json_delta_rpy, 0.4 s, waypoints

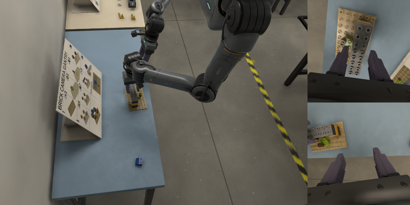R 295 -130 143, 28 15 -95, 14 -98 -12, 60. L 357 31 89, 0 0 -100, 99 14 0, 43. Base. Camera 414 840 1127, -12 -57 -82, -99 11 7

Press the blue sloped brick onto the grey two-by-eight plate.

{"right": {"position": {"x": -0.1, "y": -0.1, "z": -0.2}}, "left": {"position": {"x": -2.2, "y": 82.7, "z": 18.1}, "rotation": {"roll": 0.2, "pitch": 0.2, "yaw": 16.4}, "grip": 0.52}, "base": {"forward": 0.1, "left": -0.1, "turn_left": 0.0}}
